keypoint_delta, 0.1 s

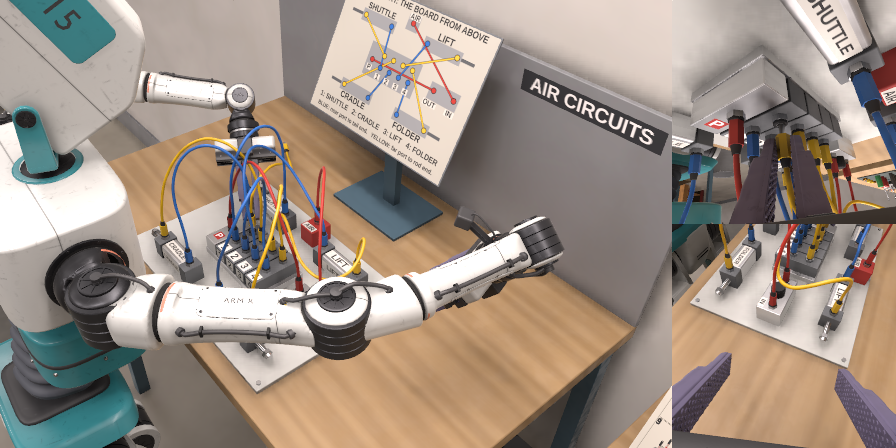R 146 817 800, -52 77 37, 58 0 82, 110. L -180 908 1126, 11 65 -75, 99 0 15, 14. Base. Camera 1000, 0 64 77, 100 0 0

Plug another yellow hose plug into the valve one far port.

R500500500 L500506500486502500514502504
